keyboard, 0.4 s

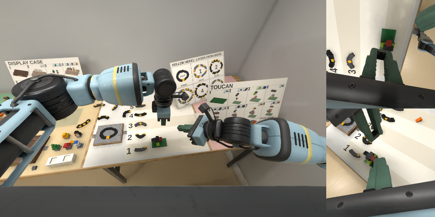R 76 420 266, -66 61 44, 56 1 83, 0. L 1 428 309, 0 100 0, 1 0 -100, 14. Base. Head 0 48. Camera 589, 0 74 67, 100 0 0

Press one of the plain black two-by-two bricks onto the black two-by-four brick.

L> x14 B -30 -27 6.4
